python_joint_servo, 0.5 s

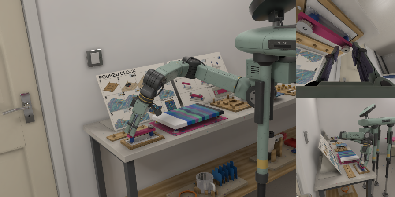R joints -22 109 -85 101 -99 89 -97, 449 550 72, 37 30 -88, -65 76 -1, 37. Torso joints 580. Base. Camera -660 1100 539, 83 -48 -26, -52 -85 -9
arm.servo_j([-0.377, 1.896, -1.476, 1.763, -1.733, 1.548, -1.687])
arm.gripper.move(0.037)
torso.move(0.580)
base.move(0.000, 0.000, 0.000)

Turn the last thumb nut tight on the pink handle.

arm.servo_j([-0.452, 1.852, -1.439, 1.483, -1.497, 1.661, -1.895])
